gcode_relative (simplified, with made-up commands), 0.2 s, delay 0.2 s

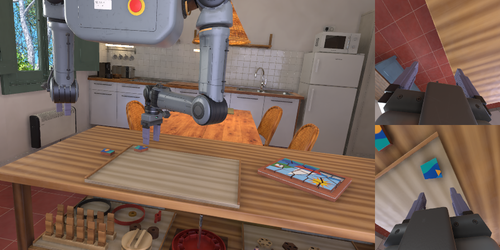R 280 -4 73, 0 0 -100, 93 -36 0, 62. L 390 495 133, 0 0 -100, -57 -82 0, 94. Base. Camera -814 -325 423, 96 14 -23, 16 -98 7

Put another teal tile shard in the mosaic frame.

M100 (base) 5.8 4.1 3.2
